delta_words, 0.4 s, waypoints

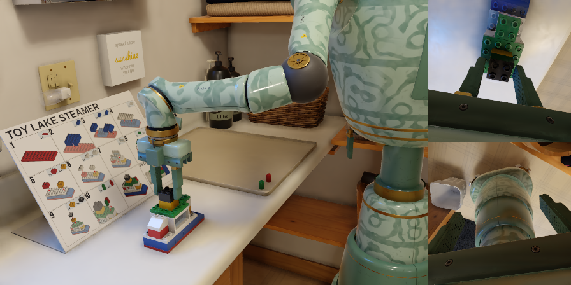R 475 508 1260, 0 100 0, 99 0 12, 110. L -121 407 834, 0 100 0, 88 0 -48, 41. Base. Camera 522, -2 34 94, 100 5 0

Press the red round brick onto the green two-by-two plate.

R right 0 L right 19 up 31 away 19 ccw 7 B500500500
